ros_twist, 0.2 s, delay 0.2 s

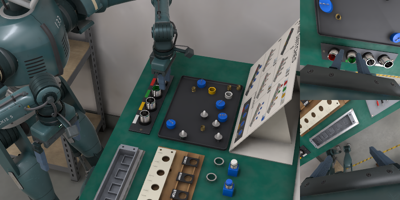R 379 -243 240, 0 0 -100, 0 -100 0, 110. L 347 280 66, 0 0 -100, 21 -98 0, 36. Base. Camera 1076 -783 1195, -44 58 -68, 82 57 -4

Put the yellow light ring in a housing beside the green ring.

right_twist: {linear: {x: 0.000, y: 0.000, z: 0.000}, angular: {x: 0.00, y: 0.00, z: 0.00}}
right_gripper: {position: 0.110}
left_twist: {linear: {x: 0.165, y: 0.127, z: -0.001}, angular: {x: 0.00, y: 0.00, z: 0.00}}
left_gripper: {position: 0.036}
cmd_vel: {linear: {x: 0.000, y: 0.000}, angular: {z: 0.00}}
